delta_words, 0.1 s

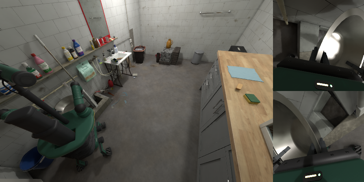R -1072 1133 936, -44 87 -23, 77 50 40, 13. L -1295 1132 753, 14 86 50, 51 -49 70, 13. Base. Camera 1648, -7 71 70, 100 9 0

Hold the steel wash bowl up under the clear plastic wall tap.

R left 1 up 9 away 2 ccw 1 close 13 L right 2 up 8 away 2 tipaway 0 close 13 B500500500
